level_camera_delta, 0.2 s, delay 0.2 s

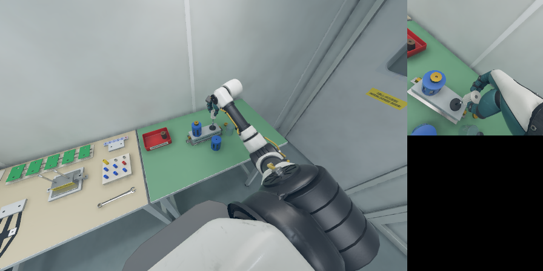R 54 514 602, 0 100 0, -49 0 87, 24, tips 15 28 124, 23 66 125, 6 68 125, -10 43 56, -22 42 51. Base. Head -34 50. Camera 701, 0 77 64, 100 0 0

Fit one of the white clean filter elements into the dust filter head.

R500510499501500500485t500509498i500497499m500493498r500500500l500500500 B500500500
